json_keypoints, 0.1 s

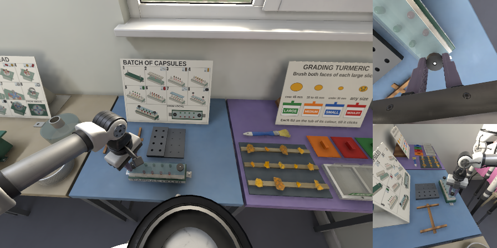R 498 215 73, 0 1 -100, -90 44 0, 25. Base. Camera 248 4 604, 65 3 -76, 5 -100 0
{"arm": {"points": [498.0, 214.1, 192.6, 518.2, 205.1, 72.5, 477.8, 224.8, 72.6]}, "base": [0.0, 0.0, 0.000]}

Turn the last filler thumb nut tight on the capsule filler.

{"arm": {"points": [496.8, 214.2, 192.6, 506.4, 201.0, 72.5, 487.1, 228.9, 72.7]}, "base": [-0.2, 0.1, 0.000]}
